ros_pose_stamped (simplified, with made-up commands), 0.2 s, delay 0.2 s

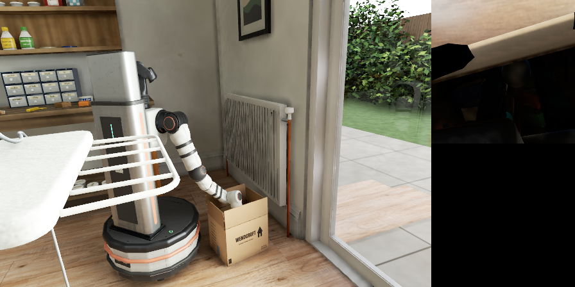R 185 -446 120, -20 -29 -94, -82 58 0, 26. Camera -957 -926 990, 85 45 -28, 45 -89 -6
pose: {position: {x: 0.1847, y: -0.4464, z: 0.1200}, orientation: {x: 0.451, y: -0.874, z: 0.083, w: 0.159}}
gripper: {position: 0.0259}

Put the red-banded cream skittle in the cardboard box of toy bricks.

pose: {position: {x: 0.1847, y: -0.4466, z: 0.1195}, orientation: {x: 0.451, y: -0.874, z: 0.083, w: 0.159}}
gripper: {position: 0.0422}
